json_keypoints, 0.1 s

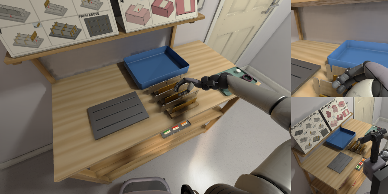R 508 -193 109, -29 71 -64, 91 41 4, 19, tips 12 23 104, 18 55 105, 3 55 105, -10 56 102. Base. Head -4 53. Camera 125 -7 587, 60 -4 -80, -7 -100 0
{"arm": {"points": [543.3, -278.0, 186.2, 490.4, -200.8, 108.6, 525.9, -184.9, 110.0], "thumb": [12.4, 23.5, 104.3], "index": [17.5, 54.7, 105.0], "middle": [3.5, 55.3, 105.3], "ring": [-10.3, 55.7, 102.2]}, "base": [0.0, 0.0, 0.000], "head": [-0.067, 0.920]}

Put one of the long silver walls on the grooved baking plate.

{"arm": {"points": [532.8, -289.0, 166.3, 481.0, -211.0, 88.8, 515.7, -195.9, 90.1], "thumb": [12.9, 26.0, 103.8], "index": [17.5, 54.9, 105.0], "middle": [3.5, 55.2, 105.3], "ring": [-10.3, 55.1, 102.2]}, "base": [0.1, 0.0, 0.000]}
